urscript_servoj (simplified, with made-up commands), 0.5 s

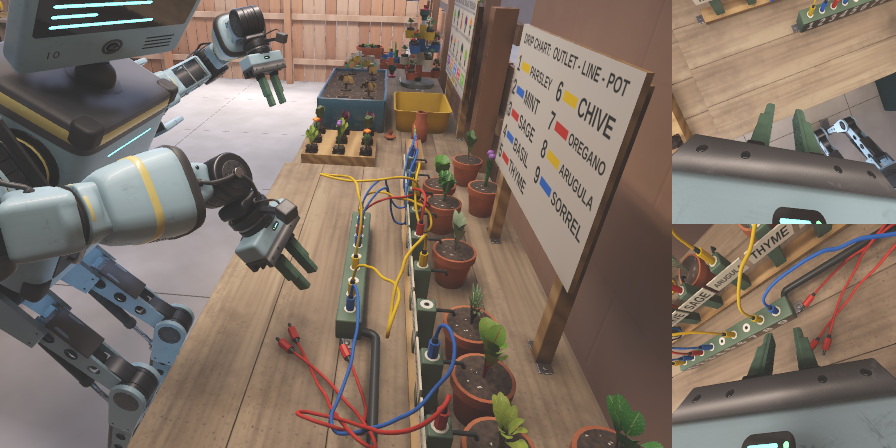R joints 143 53 -111 117 69 -62 86, 580 -234 931, 57 9 -82, -19 -95 -23, 27. L joints 148 84 -80 128 108 -90 15, 404 339 1066, 38 -25 -89, -55 -83 -1, 27. Torso joints 339. Base. Camera 690 -810 1370, -9 86 -50, 99 11 2
right: servoj([2.5007, 0.9305, -1.9375, 2.0395, 1.2004, -1.0745, 1.4985])
right: rq_move(193)
left: servoj([2.5887, 1.4674, -1.3995, 2.2302, 1.8929, -1.5702, 0.2564])
left: rq_move(193)
set_torso([0.339])
set_base([0.000, 0.000, 0.0000])

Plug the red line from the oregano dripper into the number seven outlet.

right: servoj([2.4251, 0.9828, -1.8869, 1.7666, 1.7308, -1.0858, 1.4140])
left: servoj([2.5849, 1.4687, -1.4029, 2.2321, 1.8894, -1.5665, 0.2557])
set_torso([0.341])
